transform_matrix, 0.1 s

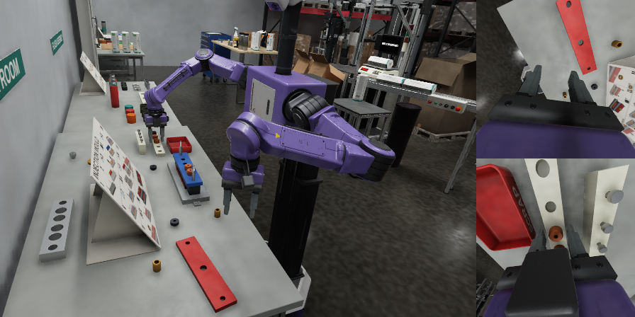R 487 -358 37, 0 0 -100, 100 1 0, 43. L 401 469 180, 1 0 -100, 88 -48 0, 54. Base. Camera 677 1049 635, -37 -82 -44, -93 37 8
right matrix: -0.005 1.000 -0.004 0.487 1.000 0.005 0.001 -0.358 0.001 -0.004 -1.000 0.037; gripper: 0.043
left matrix: 0.481 0.877 0.005 0.401 0.877 -0.481 0.001 0.469 0.003 0.004 -1.000 0.180; gripper: 0.054
base: 0.000 0.000 0.000

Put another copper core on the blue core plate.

right matrix: -0.005 1.000 -0.003 0.487 1.000 0.005 0.001 -0.358 0.001 -0.003 -1.000 0.032
left matrix: 0.481 0.877 0.005 0.401 0.877 -0.481 0.001 0.470 0.003 0.004 -1.000 0.179
base: 0.000 0.000 -0.001
